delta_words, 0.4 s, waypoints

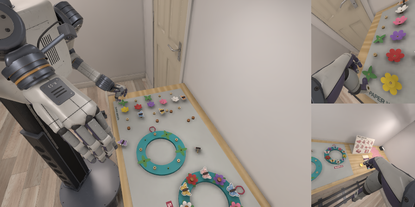R -138 294 221, 0 100 0, 87 0 -50, 96, tips 15 -12 123, 21 106 124, 4 106 125, -13 107 122, -28 104 102. L -218 752 852, 0 100 -1, -46 -1 -89, 22, tips 17 -21 106, 17 -73 108, 6 -43 74, -10 -40 66, -21 -39 60. Base. Camera 800, 0 68 73, 100 0 0

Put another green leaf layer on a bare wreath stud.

R up 1 ccw 1 L right 2 down 34t500500501i500501500m500500500r500500500l500500500 B500500500
